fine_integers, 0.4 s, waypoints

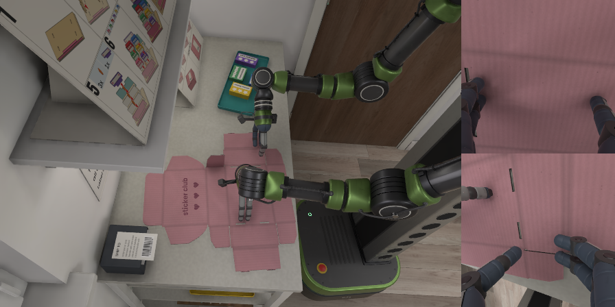R 489 -154 848, 1 35 -94, 1 -94 -35, 40, tips 0 -29 145, 12 28 147, -12 28 147. L 567 21 816, 0 1 -100, 0 -100 -1, 126, tips 0 75 145, 12 -74 147, -12 -73 147. Base. Camera 712 508 1823, -10 -55 -83, -99 8 7
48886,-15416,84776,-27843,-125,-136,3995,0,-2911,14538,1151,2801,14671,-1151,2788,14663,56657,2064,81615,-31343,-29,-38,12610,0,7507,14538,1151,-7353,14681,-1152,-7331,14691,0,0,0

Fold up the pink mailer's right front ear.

43805,-16386,83139,-28245,20,-47,3963,0,-2944,14562,1152,2776,14684,-1151,2732,14663,56464,2162,80478,-31421,-51,27,11612,0,6965,14758,1152,-6582,14916,-1151,-6530,14988,-4,-5,-5
